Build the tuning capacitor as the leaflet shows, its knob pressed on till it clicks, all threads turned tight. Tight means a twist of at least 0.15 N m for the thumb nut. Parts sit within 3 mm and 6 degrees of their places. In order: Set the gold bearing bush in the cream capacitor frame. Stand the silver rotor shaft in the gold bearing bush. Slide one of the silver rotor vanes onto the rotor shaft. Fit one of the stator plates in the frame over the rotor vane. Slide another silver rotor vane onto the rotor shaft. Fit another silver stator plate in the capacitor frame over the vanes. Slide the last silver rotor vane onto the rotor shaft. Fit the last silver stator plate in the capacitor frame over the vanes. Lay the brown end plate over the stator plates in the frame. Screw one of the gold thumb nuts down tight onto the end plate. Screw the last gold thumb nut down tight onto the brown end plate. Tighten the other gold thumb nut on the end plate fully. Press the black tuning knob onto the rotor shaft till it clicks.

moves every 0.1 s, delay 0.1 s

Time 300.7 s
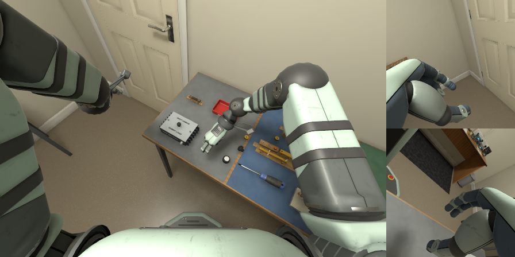C558 R522659325488599496424489436049t512508605i519570605m505571605r492534556e555559309 L438603354519583553581517443018t513482605i513439606m506463562r491466555e459510278 E500558

B506510497
hold
hold
hold
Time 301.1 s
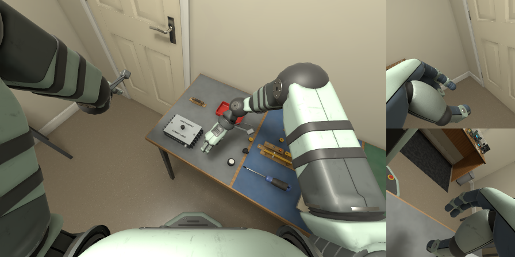C558 R522659325488599496424489436049t512508605i519570605m505571605r492534556e555559309 L438603354519583553581517443018t513482605i513439606m506463562r491466555e459510278 E500558

hold
hold
hold
hold
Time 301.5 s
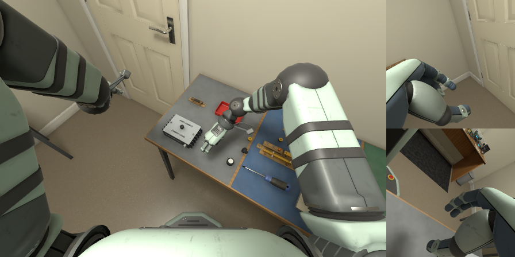C558 R521659325488599496424489436049t512508605i519570605m505571605r492534556e554559310 L437603354519583553581518443018t513482605i513439606m506463562r491466555e458510278 E500558

hold
hold
R512497498497507497500t501502500i500498500m500497500
R523495497494513495500t501505500i500495500m500495500
